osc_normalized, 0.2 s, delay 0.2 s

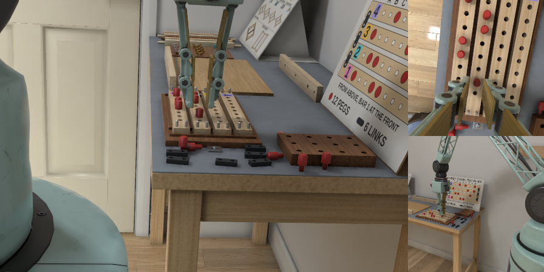R 716 -258 71, 0 0 -100, -1 -100 0, 24. Camera -285 -147 327, 94 -12 -32, -10 -99 6

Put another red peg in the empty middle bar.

[-0.228, 0.069, 0.003, 0.000, 0.000, 0.000, 0.73]
